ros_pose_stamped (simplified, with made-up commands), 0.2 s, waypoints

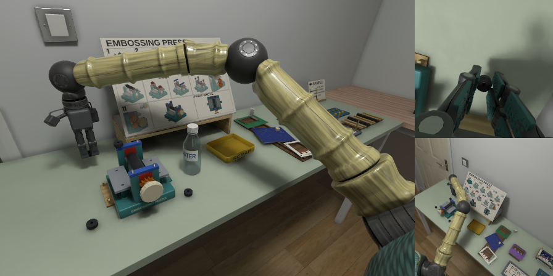R 929 -234 69, -1 0 -100, 80 -60 -1, 21. Base. Camera 395 201 458, 25 -83 -49, -95 -31 5
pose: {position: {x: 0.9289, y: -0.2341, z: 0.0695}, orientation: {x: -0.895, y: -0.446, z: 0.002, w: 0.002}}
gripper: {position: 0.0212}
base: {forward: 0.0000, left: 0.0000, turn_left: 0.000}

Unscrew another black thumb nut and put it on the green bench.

pose: {position: {x: 0.9289, y: -0.2341, z: 0.0395}, orientation: {x: -0.898, y: -0.441, z: 0.002, w: 0.003}}
gripper: {position: 0.0116}
base: {forward: 0.0005, left: 0.0000, turn_left: -0.001}
